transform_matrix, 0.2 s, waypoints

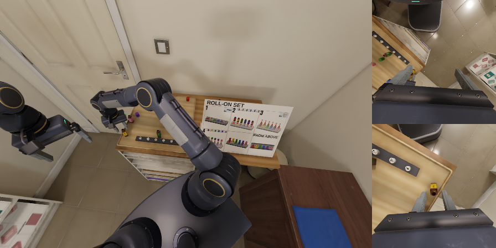R 592 19 85, 0 0 -100, 15 99 0, 40. L 413 168 324, 0 0 -100, 0 100 0, 110. Base. Head -35 55. Camera 32 -41 739, 47 -33 -82, -58 -82 0
right matrix: -0.988 0.155 -0.003 0.592 0.155 0.988 0.003 0.019 0.003 0.003 -1.000 0.085; gripper: 0.040
left matrix: -1.000 0.000 -0.002 0.413 0.000 1.000 -0.001 0.168 0.002 -0.001 -1.000 0.324; gripper: 0.110
base: 0.000 0.000 0.000
head: -0.615 0.962

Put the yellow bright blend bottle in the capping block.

right matrix: -0.985 0.170 -0.002 0.592 0.170 0.985 0.004 0.018 0.002 0.004 -1.000 0.063
left matrix: -1.000 0.000 -0.001 0.413 0.000 1.000 0.000 0.168 0.001 0.000 -1.000 0.324
base: 0.000 0.000 0.001
head: -0.609 0.960
